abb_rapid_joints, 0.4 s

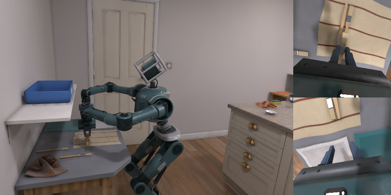R joints 95 43 -94 91 97 -85 -40, 509 -197 853, 2 10 -99, 100 -4 1, 50. L joints 86 30 -87 84 101 -74 -40, 516 57 830, -2 -38 -93, -100 5 0, 19. Torso joints 264. Base. Camera 565 1397 1426, -32 -92 -24, -95 32 4
T_ROB_R: MoveAbsJ [95.3,43.1,-93.8,90.9,97.1,-84.9,-40.0], vmax, fine, tool0;
T_ROB_R: g_MoveTo 49.8;
T_ROB_L: MoveAbsJ [85.9,30.1,-86.9,84.3,100.6,-73.7,-40.5], vmax, fine, tool0;
T_ROB_L: g_MoveTo 18.6;
Set_torso [263.5];
Set_base [0.0,0.0,0.0];

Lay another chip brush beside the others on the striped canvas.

T_ROB_R: MoveAbsJ [95.3,43.0,-93.8,91.0,97.0,-84.8,-39.8], vmax, fine, tool0;
T_ROB_L: MoveAbsJ [85.6,18.1,-88.9,76.7,98.9,-70.9,-36.3], vmax, fine, tool0;
T_ROB_L: g_MoveTo 13.9;
Set_base [-0.1,0.1,0.0];
